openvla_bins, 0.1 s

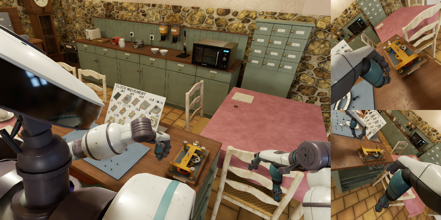R 364 260 743, -3 87 50, -21 -49 84, 119, tips 21 -14 152, 30 130 154, 6 130 155. L -17 226 1007, -2 85 52, -53 44 -72, 14, tips 22 -39 153, 34 -72 154, 9 -75 154. Base. Camera 837, 3 -86 -50

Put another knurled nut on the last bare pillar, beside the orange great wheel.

128 128 128 128 128 128 255 128 128 128 128 128 128 128 128 128 139 129 129 129 118 123 1 128 128 128 128 128 128 128 128 128 128 128 128
